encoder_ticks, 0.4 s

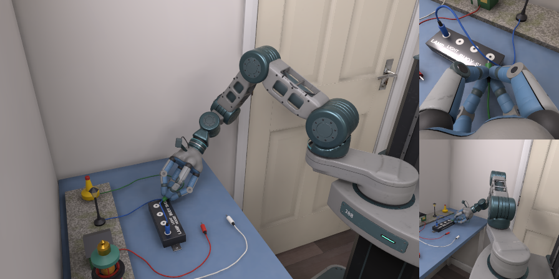R joints 65 8 56 100 -57 15 64, 501 -419 44, 77 26 -59, -16 -80 -57, 6, tips 0 -12 157, 11 0 158, 0 13 158, -15 0 158. Torso joints 586. Camera 881 338 699, -50 -72 -48, -82 57 1
2784,2140,2686,3189,1400,2217,2773,6,0,-12,157,11,0,158,0,13,158,-15,0,158,586

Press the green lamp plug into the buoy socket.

2787,2139,2648,3217,1402,2224,2757,0,0,-7,155,2,0,153,0,2,153,-3,0,152,586
